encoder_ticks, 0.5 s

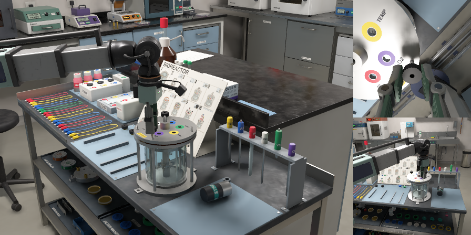R joints 38 96 111 111 0 -96 -168, 587 -414 1015, 0 0 -100, -76 -65 0, 25. Torso joints 681. Base. Camera -18 -1361 1501, 55 75 -38, 80 -60 -2
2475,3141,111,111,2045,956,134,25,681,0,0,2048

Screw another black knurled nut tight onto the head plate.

2475,3125,110,110,2047,971,134,0,681,0,0,2048
